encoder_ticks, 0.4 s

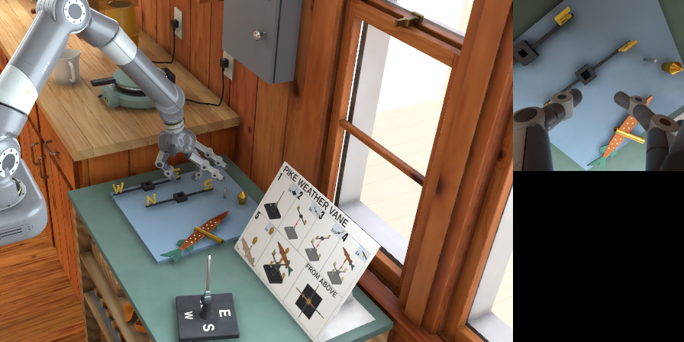R joints -36 44 -24 103 22 33 23, 632 165 870, 18 1 -98, 78 -61 14, 46, tips 0 -36 176, 30 124 157, 0 33 178, -30 124 157. Torso joints 786. Base. Camera -104 -1378 1979, 46 71 -54, 86 -51 7
1635,2547,1769,3223,2299,2421,2308,46,0,-36,176,30,124,157,0,33,178,-30,124,157,786,0,0,2048

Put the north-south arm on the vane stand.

1564,2546,1733,3294,2479,2270,2539,46,0,-36,176,30,124,157,0,33,178,-30,124,157,787,0,0,2048
